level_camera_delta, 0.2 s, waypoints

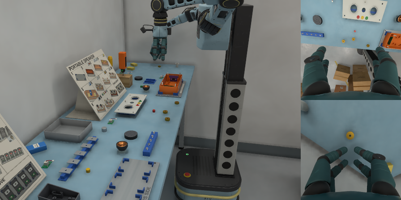R 49 521 2168, 0 100 1, -87 0 -50, 14, tips 19 -15 131, 19 15 131, -19 15 131, -19 -15 131. L 44 284 1232, 0 100 0, 13 0 99, 112, tips 19 66 131, 19 -66 131, -19 -66 131, -19 66 131. Base. Camera 597, 0 39 92, 100 1 0

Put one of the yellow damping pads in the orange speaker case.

R498502502500500500501t500500500i500500500m500500500r500500500 L497500503500500500500 B587451569
